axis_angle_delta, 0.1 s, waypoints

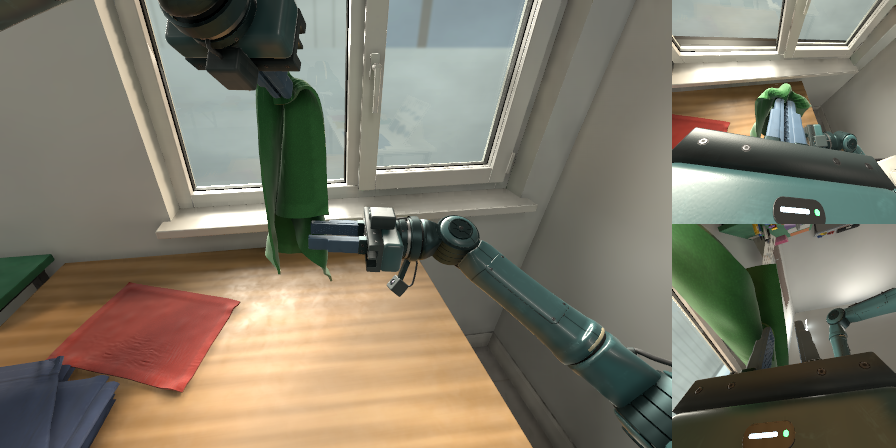R 492 29 1121, 2 100 4, -100 1 0, 30. L 513 70 1326, 81 -21 -55, -24 -97 1, 3. Base. Head 0 32. Camera 119 0 1369, 85 0 -52, 0 -100 0

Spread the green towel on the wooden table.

right position: 0.8 0.1 0.1; rotation: -0.21 -0.14 -0.97 0.1; gripper: 3.0
left position: 0.0 0.1 0.0; rotation: -0.71 -0.69 -0.11 0.4; gripper: 0.0
base: 0.0 0.0 0.0
head: 0.0 0.9
